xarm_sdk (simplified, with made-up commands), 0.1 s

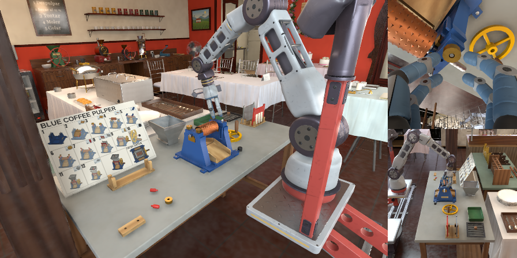R 797 -123 190, -19 -17 -97, 67 -74 0, 32, tips 18 -24 147, 18 24 146, -18 23 146, -18 -24 146. Base. Camera 107 699 550, 67 -64 -38, -70 -71 -3
arm.set_servo_cartesian([797.5, -123.4, 190.0, -179.8, 15.1, 42.4])
arm.set_gripper_position(213)
arm.move_thumb(18.2, -23.8, 146.8)
arm.move_index(18.4, 23.9, 146.5)
arm.move_middle(-18.4, 23.2, 146.3)
arm.move_ring(-18.4, -23.7, 146.5)
base.move(0.0, 0.0, 0.0)

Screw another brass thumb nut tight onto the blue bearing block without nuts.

arm.set_servo_cartesian([804.7, -127.9, 190.0, -179.8, 15.1, 74.4])
arm.set_gripper_position(215)
arm.move_thumb(18.2, -23.7, 146.2)
arm.move_index(18.4, 23.8, 146.5)
arm.move_middle(-18.4, 24.0, 146.3)
arm.move_ring(-18.4, -24.0, 146.5)
base.move(0.0, 0.1, 0.0)
